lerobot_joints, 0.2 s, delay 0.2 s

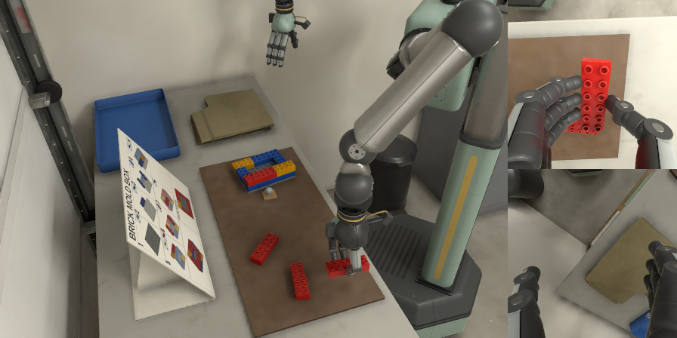R joints 126 -1 -120 78 -69 42 77, 559 23 233, 0 0 -100, 0 100 0, 126, tips 0 -75 145, 23 74 147, 0 74 147, -23 74 147. L joints 33 141 -90 115 -36 21 26, 52 661 92, -2 1 -100, -66 75 2, 25, tips 0 24 144, 23 -20 147, 0 -19 146, -23 -19 146. Torso joints 672. Base. Camera -160 1326 938, 43 -64 -64, -85 -52 -6
{"right_j1.pos": 126.4, "right_j2.pos": -1.2, "right_j3.pos": -119.7, "right_j4.pos": 77.5, "right_j5.pos": -68.6, "right_j6.pos": 41.9, "right_j7.pos": 77.0, "right_grip.pos": 100, "right_thumb_x.pos": 0.0, "right_thumb_y.pos": -75.3, "right_thumb_z.pos": 145.1, "right_index_x.pos": 23.0, "right_index_y.pos": 73.6, "right_index_z.pos": 146.7, "right_middle_x.pos": 0.0, "right_middle_y.pos": 73.6, "right_middle_z.pos": 146.7, "right_ring_x.pos": -23.0, "right_ring_y.pos": 73.6, "right_ring_z.pos": 146.7, "left_j1.pos": 32.5, "left_j2.pos": 141.3, "left_j3.pos": -89.9, "left_j4.pos": 115.2, "left_j5.pos": -36.2, "left_j6.pos": 21.0, "left_j7.pos": 26.5, "left_grip.pos": 20, "left_thumb_x.pos": 0.0, "left_thumb_y.pos": 23.6, "left_thumb_z.pos": 144.0, "left_index_x.pos": 23.0, "left_index_y.pos": -19.8, "left_index_z.pos": 146.6, "left_middle_x.pos": 0.0, "left_middle_y.pos": -19.4, "left_middle_z.pos": 146.3, "left_ring_x.pos": -23.0, "left_ring_y.pos": -18.8, "left_ring_z.pos": 146.4, "t1.pos": 672.0, "forward.pos": 0.0, "left.pos": 0.0, "turn_left.pos": 0.0}

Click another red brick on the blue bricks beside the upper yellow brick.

{"right_j1.pos": 126.4, "right_j2.pos": -1.3, "right_j3.pos": -119.7, "right_j4.pos": 77.5, "right_j5.pos": -68.6, "right_j6.pos": 41.9, "right_j7.pos": 77.0, "right_grip.pos": 100, "right_thumb_x.pos": 0.0, "right_thumb_y.pos": -75.3, "right_thumb_z.pos": 145.1, "right_index_x.pos": 23.0, "right_index_y.pos": 73.6, "right_index_z.pos": 146.8, "right_middle_x.pos": 0.0, "right_middle_y.pos": 73.6, "right_middle_z.pos": 146.8, "right_ring_x.pos": -23.0, "right_ring_y.pos": 73.6, "right_ring_z.pos": 146.8, "left_j1.pos": 28.1, "left_j2.pos": 141.0, "left_j3.pos": -75.5, "left_j4.pos": 128.7, "left_j5.pos": -38.9, "left_j6.pos": 15.4, "left_j7.pos": 25.9, "left_grip.pos": 8, "left_thumb_x.pos": 0.0, "left_thumb_y.pos": -8.6, "left_thumb_z.pos": 128.6, "left_index_x.pos": 23.0, "left_index_y.pos": -1.5, "left_index_z.pos": 139.7, "left_middle_x.pos": 0.0, "left_middle_y.pos": -3.0, "left_middle_z.pos": 140.4, "left_ring_x.pos": -23.0, "left_ring_y.pos": -0.3, "left_ring_z.pos": 139.5, "t1.pos": 671.9, "forward.pos": 0.0, "left.pos": -0.1, "turn_left.pos": 0.0}
